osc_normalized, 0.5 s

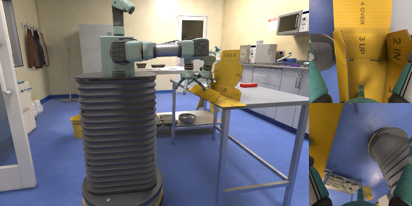R 447 23 831, 0 0 -100, -100 -2 0, 142, tips 0 -109 127, 95 55 129, -96 55 129. L 601 153 831, -2 31 -95, 84 52 15, 142, tips 0 108 127, 96 -55 128, -96 -52 129. Base. Camera 82 -1144 1071, 12 96 -25, 99 -12 -1

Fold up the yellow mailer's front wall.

[-0.285, -0.459, 0.006, 0.007, -0.065, -0.010, -1.00, 0.000, 0.011, 0.014, 0.000, 0.000, 0.000, 0.000, 0.000, 0.000, 0.001, -0.002, 0.005, 0.000, 0.000, 0.000, -1.00, 0.000, 0.007, -0.005, 0.000, 0.000, 0.000, 0.001, -0.014, -0.002, 0.000, 0.000, 0.000]
